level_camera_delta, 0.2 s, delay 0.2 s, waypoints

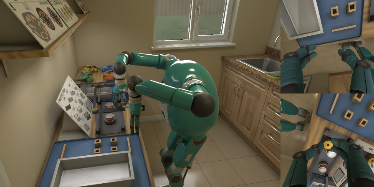R -118 587 1054, 0 100 -1, -82 -1 -57, 15, tips 0 -17 145, 12 16 146, -12 15 146. L -27 576 811, 0 100 -1, 10 1 100, 57, tips 0 38 145, 12 -37 147, -12 -37 147. Base. Camera 775, -1 43 90, 100 1 0

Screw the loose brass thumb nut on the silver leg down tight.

R502500497500606499485t500527485i500478490m500479491 L500500500500500500501t500500500i500499500m500499500 B500500500
